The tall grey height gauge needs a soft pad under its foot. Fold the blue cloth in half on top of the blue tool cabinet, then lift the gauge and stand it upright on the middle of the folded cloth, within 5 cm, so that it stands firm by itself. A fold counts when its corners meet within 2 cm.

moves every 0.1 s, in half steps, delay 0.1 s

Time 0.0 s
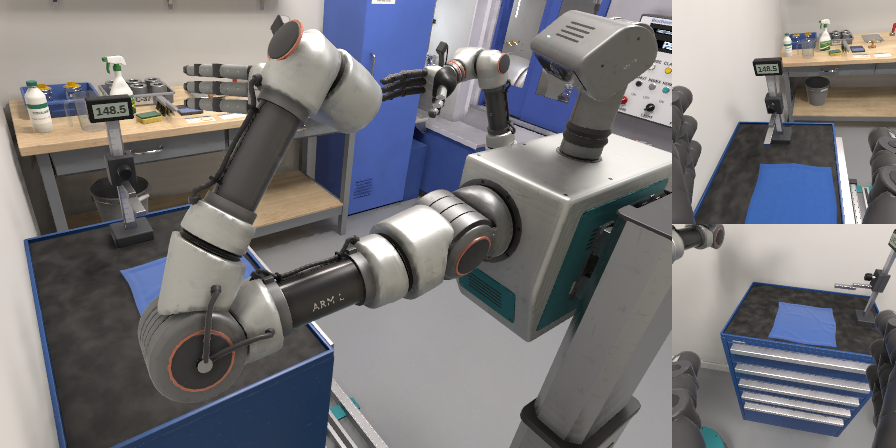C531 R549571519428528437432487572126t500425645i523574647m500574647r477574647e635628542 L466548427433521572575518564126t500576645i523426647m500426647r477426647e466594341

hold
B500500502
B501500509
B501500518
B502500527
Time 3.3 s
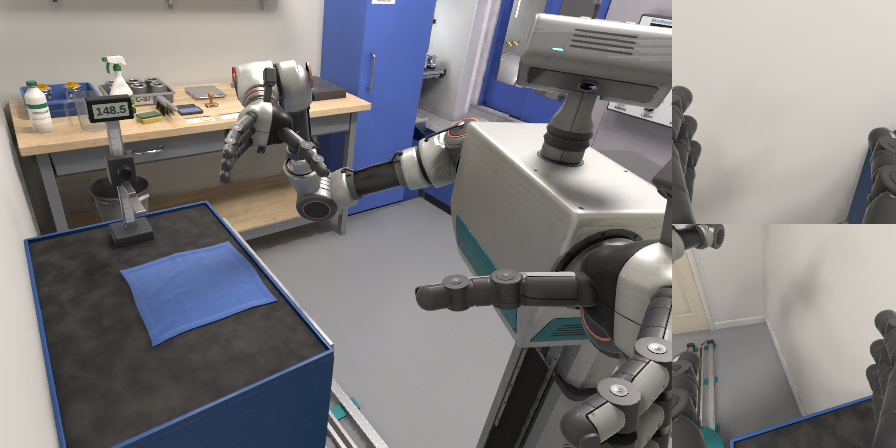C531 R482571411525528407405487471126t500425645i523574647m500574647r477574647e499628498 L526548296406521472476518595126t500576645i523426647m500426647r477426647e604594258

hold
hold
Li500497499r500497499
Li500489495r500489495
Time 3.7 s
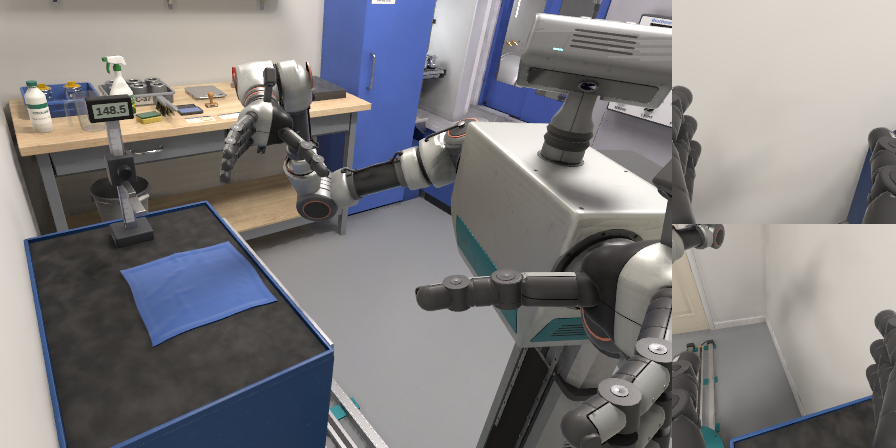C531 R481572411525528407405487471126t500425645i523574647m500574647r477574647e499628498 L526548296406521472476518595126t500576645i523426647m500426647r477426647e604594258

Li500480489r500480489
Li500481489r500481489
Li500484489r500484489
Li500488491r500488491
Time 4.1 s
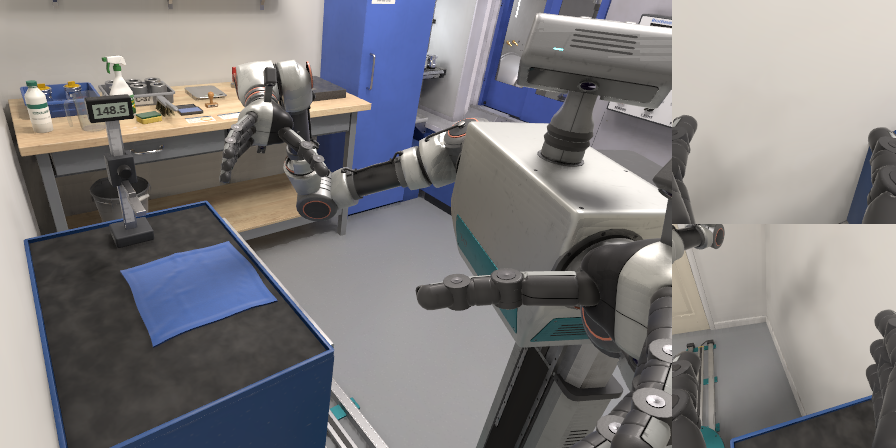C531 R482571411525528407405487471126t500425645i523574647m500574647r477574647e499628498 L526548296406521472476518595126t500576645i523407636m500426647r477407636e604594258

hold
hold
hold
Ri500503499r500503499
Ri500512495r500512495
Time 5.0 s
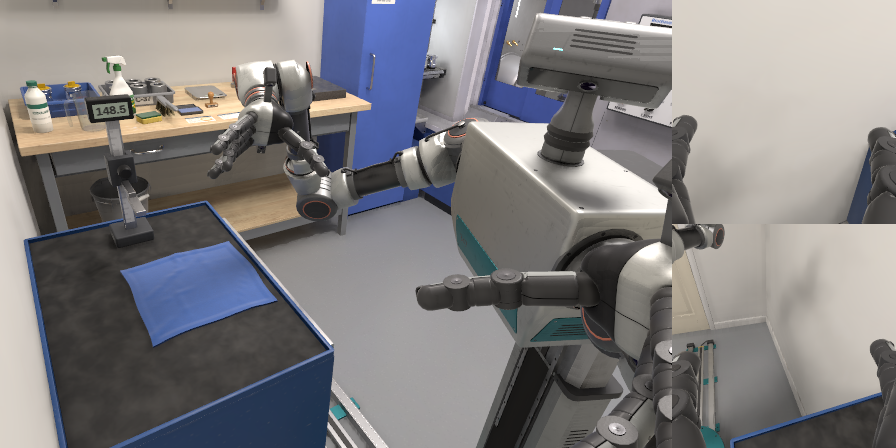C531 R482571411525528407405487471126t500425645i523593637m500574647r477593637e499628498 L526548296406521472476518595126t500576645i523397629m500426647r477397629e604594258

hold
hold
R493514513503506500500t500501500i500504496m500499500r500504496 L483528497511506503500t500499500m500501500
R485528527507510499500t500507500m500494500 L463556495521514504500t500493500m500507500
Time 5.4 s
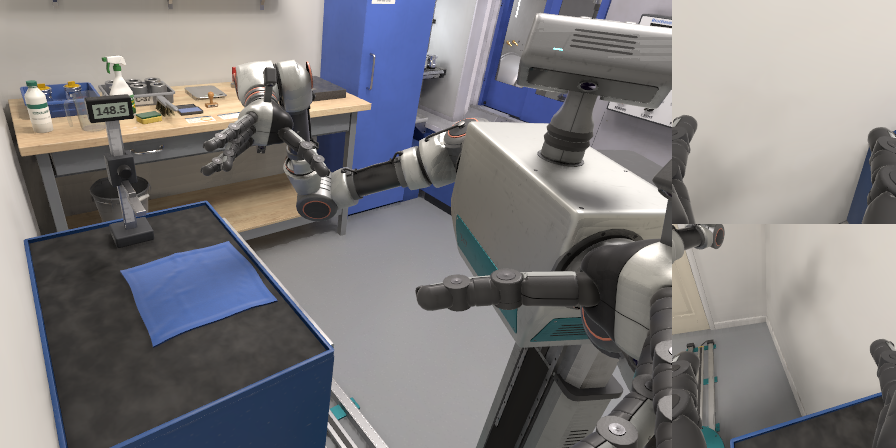C531 R481572412524529407405487471126t500424645i523599633m500574647r477599633e499628498 L526549296406521473476518596126t500576645i523397629m500426647r477397629e604594258

R478536534510514499500t500512500m500488500 L450572493525518506500t500488500m500512500
R476540535510516499500t500511500m500489500 L448574493528520505500t500489500m500511500
R478542537511516497500t500510499m500490499 L449574500530520501500t500491499m500511499
R478540537511516497500t500507499m500490499 L451568505530520498500t500493500m500511500
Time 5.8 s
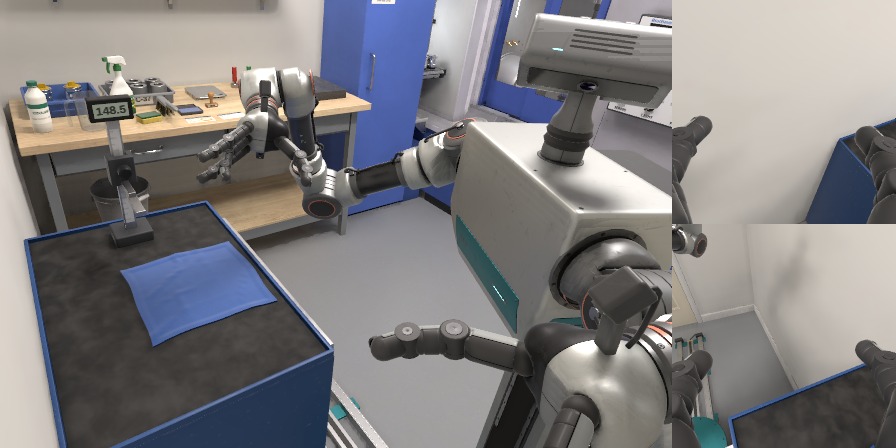C531 R476580419515535407402490481108t500436645i523599633m500561647r477599633e502631506 L515564295403522491490497599108t500564645i523397629m500438647r477397629e602617263

R478538537510516499500t500506500m500489500 L452564509530520496500t500494500m500511500
R476538535510516499500t500506500m500488500 L453560513530520493500t500494500m500512500
R476540535510516496500t500507500m500487500 L452554520528520491500t500493499m500512500
R476540535510518496500t500508500m500488500e524514527 L452548526527520487500t500492499m500512500
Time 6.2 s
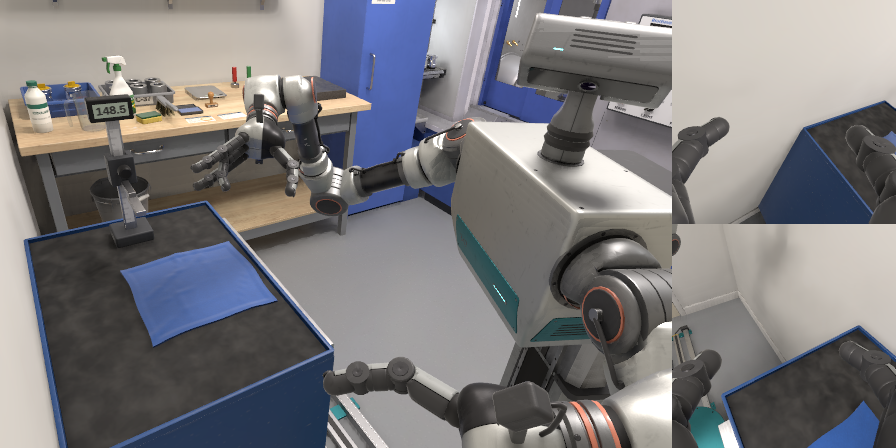C531 R471589427504542409401493492088t500443645i523599633m500548647r477599633e507633514 L504578298404526511504475597087t500557646i523397629m500452647r477397629e601631270

R478540537508520497500t500509500m500488500e524516524 L454542538524520484500t500492499m500512500
R476540538508520497500t500509500m500488500 L455538548523520480500t500491500m500512500
R475542540510520496500t500509500m500488500 L455532562520520477500t500491500m500512500
R475542540510520496500t500509500m500495500 L457526575515520476500t500490500m500505500
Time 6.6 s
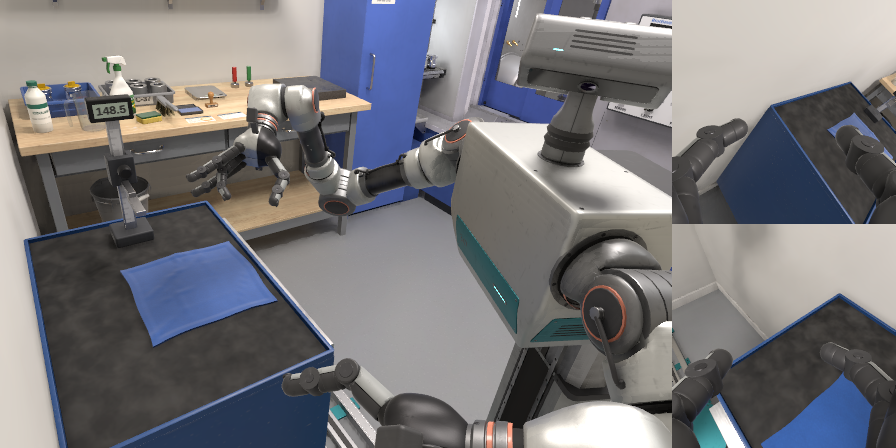C531 R466598435492547412400496507064t500452645i523598633m500534647r477598633e513636520 L494587308411535531514456589064t500548645i523397629m500466647r477397629e597631269

R475542540508520497500t500509500m500495500 L459522586511518474500t500491500m500505500
R478538540508520497500t500510500m500497500 L465518592506514475500t500490500m500503500
R480536540508520497500t500511500m500497500 L471514595500512477500t500488500m500503500e412446492
R483534537506518497500t500512500 L474512598498510479500t500492500m500501500e384486518
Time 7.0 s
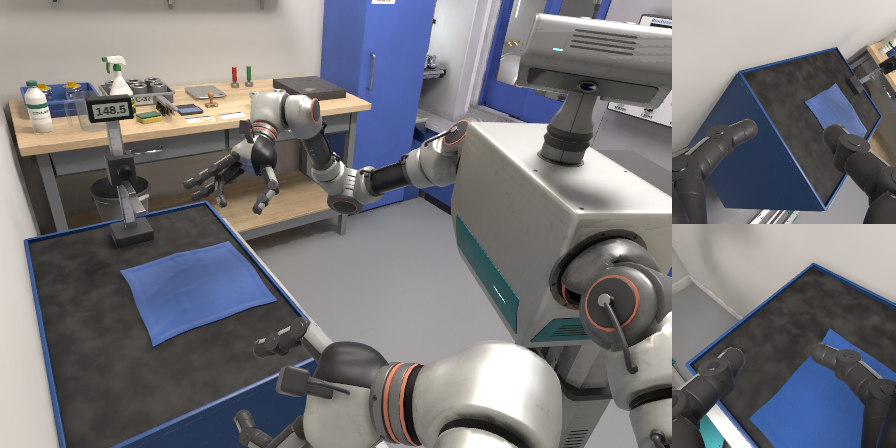C531 R460607444481553418402498521048t500462645i523598633m500528647r477598633e518638526 L486593327424548543515448584048t500538645i523397629m500472647r477397629e587615263

R482532535506518497500t500505499i500503497m500491498r500503497 L475512599496508482500t500495499i500501501m500510498r500501501
R483532534506516497500i500504496m500499500r500504496 L478514599493506484500t500498500m500501500
R486530534506514497500t500503499m500497499 L484516602491504486500t500497500m500503500
R487526535506514497500t500503500i500506494m500504501r500506494 L486516602490502487500t500497501m500496501
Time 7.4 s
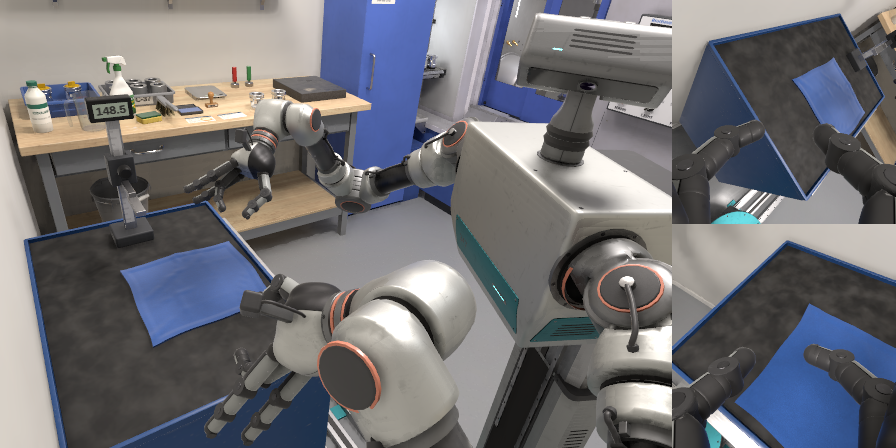C531 R456614452472557423406499533037t500469645i523598633m500523646r477598633e524640531 L481596349433559545512449585037t500532645i523398629m500477646r477398629e561614269

R489526534506514497500 L486518602490502487500t500497500i500500499r500500499
R489528534506514497500i500504496r500504496e518508510 L488520600490502490500
R489528534506514497500i500504496r500504496 L488524600489500492500i500499499r500499499
R490526533506514497500 L489526599487498493500
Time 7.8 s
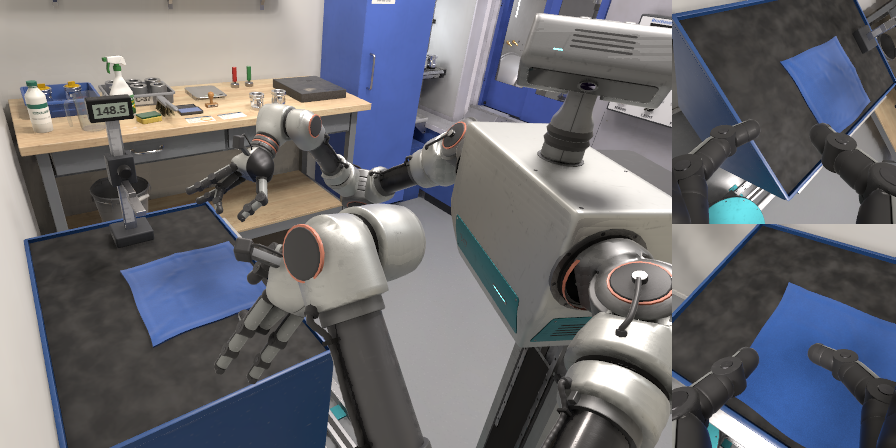C531 R454620460466561428410500543037t500472645i523599633m500526647r477599633e529641534 L478601371439568541509455589037t500529645i523401632m500474647r477401632e538612283

R492526534506512497500i500504496r500504496 L492528599487498493500i500497498r500497498
R492526534506512497500 L495532599489498494500i500497497r500497497e433500591
R492526534506512497500 L493536598487496496500i500498498r500498498
R492526534506512497500 L492540596487496496500
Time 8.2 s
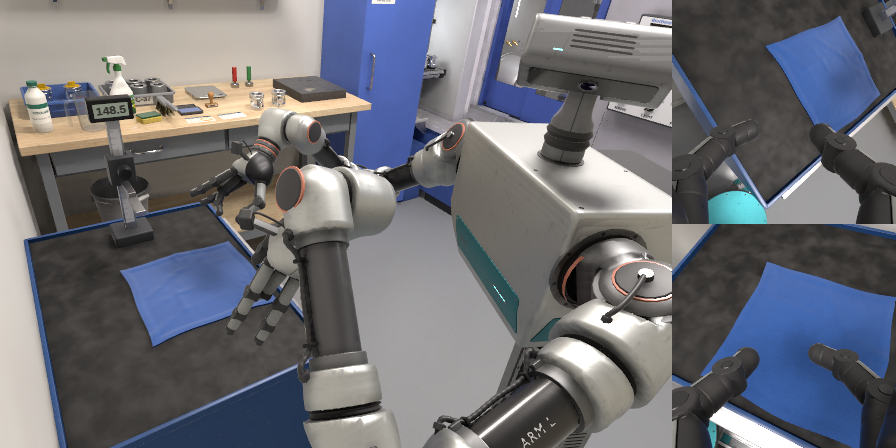C531 R452626467461565434414500551037t500472645i523598633m500526647r477598633e533642537 L477608393442575533505463593037t500529645i523398630m500474647r477398630e521610302

R493526535506510497500i500504496r500504496 L495544596489496497500e455482585
R493526535506510497500 L498546593487494499500e459472581
R495528534506510497500 L498548591486494500500e464464582
R496530535506510497500 L496552589486494500500e469468585
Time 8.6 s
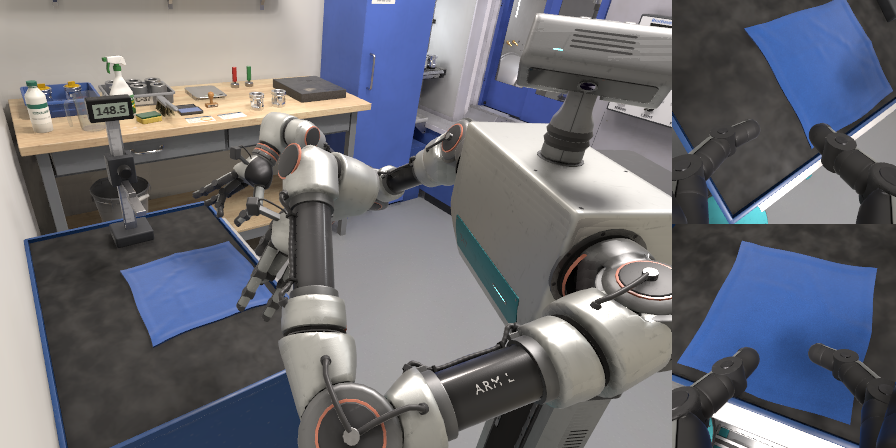C531 R450632475458568440418500558037t500472645i523598633m500526647r477598633e537642540 L475618413442579522501473596037t500529645i523397629m500474647r477397629e510607322

R496530535507512496500i500504496r500504496 L496558586487492499500e475468591
R495530534507512496500 L496562583487492499500e481472593
R495532534507510496500 L498564579486490500500e486472596
R497534531507510496500 L499566575484490499500e493480598
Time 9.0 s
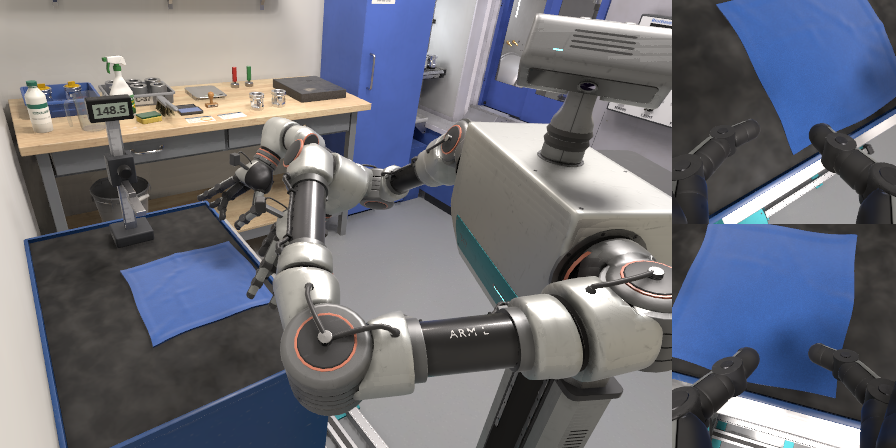C531 R449639483455572447423500564037t500472645i523598633m500526647r477598633e541643542 L474631432442581510494484599037t500529645i523397629m500474647r477397629e504600341

R499534527507510496500i500504496r500504496 L498564565484490499500e502498592
R497534523507510496500 L499562552486490500500e506498585
R499536516506510494500 L500556537487490499500e507494569
R499532510506510494500 L500546523487490499500e509498557
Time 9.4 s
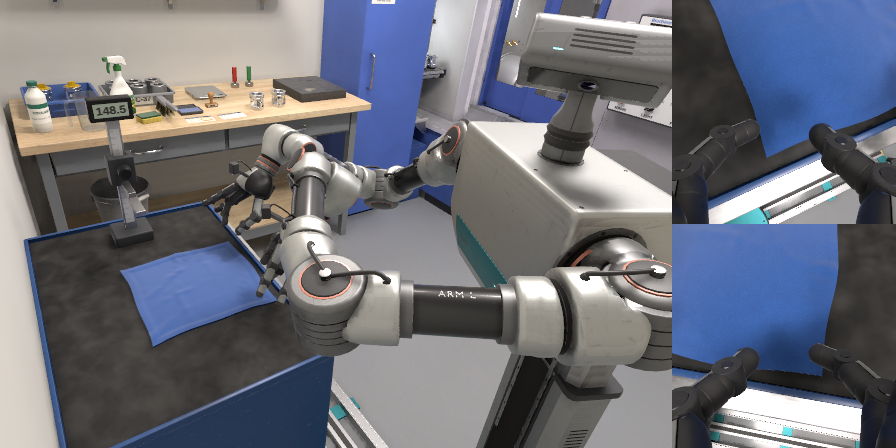C531 R448647489454576454428499570037t500472645i523597634m500526647r477597634e544643543 L474645445442581495486496599037t500529645i523397629m500474647r477397629e504597362

R499520504i500504496 L500528511
Rr500504496
hold
L501498499499500499500
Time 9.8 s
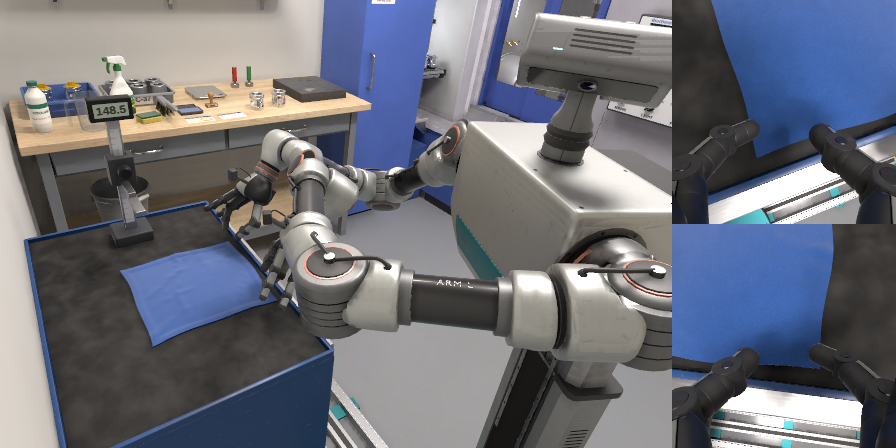C531 R448650490454578457431499572037t500472645i523597634m500526647r477597634e545644543 L474650447442581489483501598037t500529645i523397629m500474647r477397629e506597370

Ri500504497
Rr500504497
hold
Ri500504496
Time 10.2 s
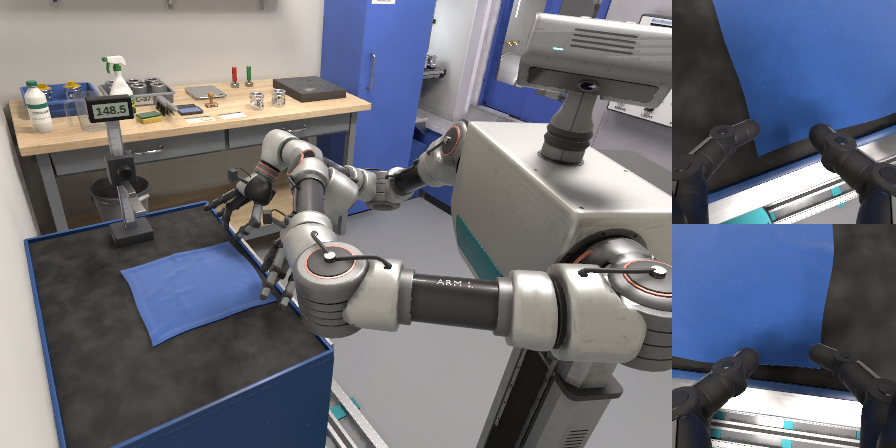C531 R448650490454578457431499572037t500472645i523599632m500526647r477598633e545644543 L474650447443581489483502598037t500529645i523397629m500474647r477397629e506597370

R499502499r500504496 L499502499
R497506497i500504497 L494506500
R496508499501498499500i500502498r500504497 L492510500
R494508500i500504497r500502498 L494512500
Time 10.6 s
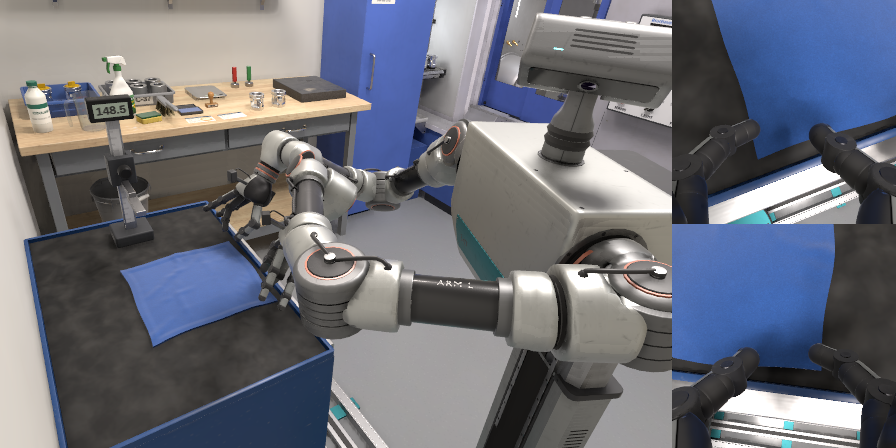C531 R448651489455578457430499572037t500472645i523601631m500526647r477599632e545645543 L473651447443581489483501598037t500529645i523397629m500474647r477397629e506597370

R493508499501500499500r500504497 L496510499503498500500
R494508497501500499500i500501499 L496510499
R496508499r500501499 L494510500
R496510499503498500500i500501499 L494510500
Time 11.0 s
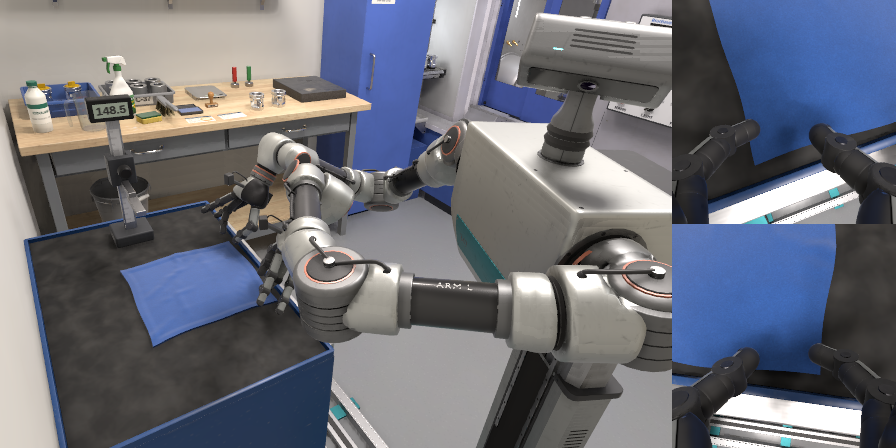C531 R446653489456579457430499571037t500472645i523601630m500526647r477602629e544645542 L472653447443581489482500598037t500529645i523397629m500474647r477397629e506599370

R496510499r500501499 L497510500
R497510500 L497510500
R497512500 L497510500
R500512500 L500512500
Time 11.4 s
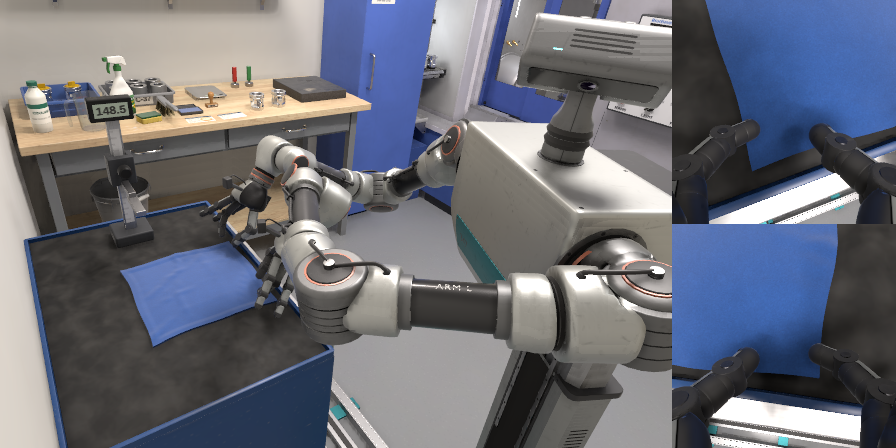C531 R446655489456579458429499571037t500472645i523601631m500526647r477601631e544645541 L471655447443581489482500598037t500529645i523397629m500474647r477397629e506600370

R500510500 L500512500
R500510500 L500512500
R500512500 L500510500
R500512500 L500510500
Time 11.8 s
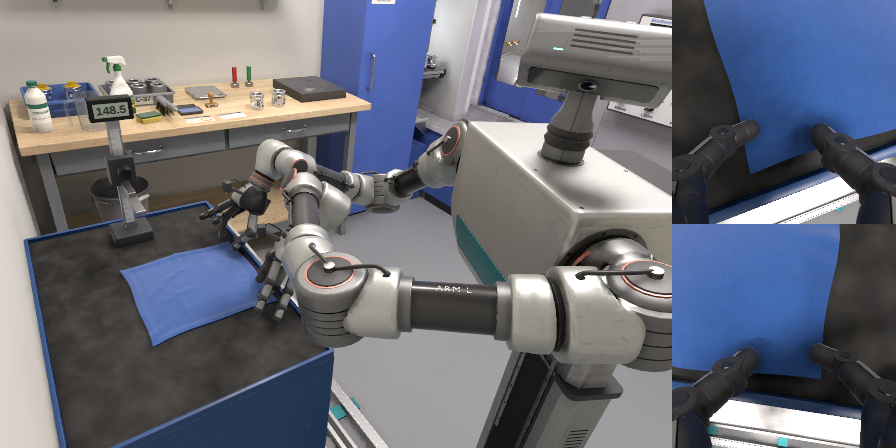C531 R446657489456579458429499571037t500472645i523601631m500526647r477601631e544646541 L471658447443581489482500598037t500529645i523397629m500474647r477397629e506601370

R500512500 L500512500
R501512499 L500512500
R501512499 L500512500
R500512500 L500512500
